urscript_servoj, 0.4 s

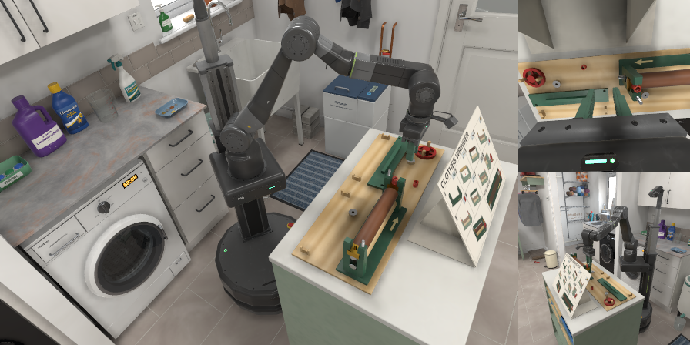R joints -55 44 59 0 77 21, 459 458 209, 0 0 -100, 57 -82 0, 32. Torso joints 494. Base. Camera 1128 -175 937, -74 15 -66, 33 93 -15
servoj([-0.9618, 0.7638, 1.0244, -0.0033, 1.3511, 0.3593])
rq_move(182)
set_torso([0.494])
set_base([0.000, 0.000, 0.0000])

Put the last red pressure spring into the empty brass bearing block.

servoj([-1.0417, 0.8937, 0.9748, -0.0007, 1.2691, 0.4383])
